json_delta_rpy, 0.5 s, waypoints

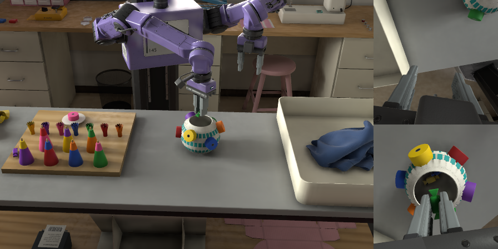R 598 0 155, 0 0 -100, -88 -47 0, 16. L 527 208 256, 0 0 -100, -66 -75 0, 58. Base. Camera 1866 -440 940, -81 25 -53, 29 96 0

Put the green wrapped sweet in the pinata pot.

{"right": {"position": {"x": 1.0, "y": -0.4, "z": -71.9}, "rotation": {"roll": 0.1, "pitch": 0.5, "yaw": 0.0}, "grip": 0.14}, "left": {"position": {"x": -0.1, "y": 0.0, "z": 0.1}}}
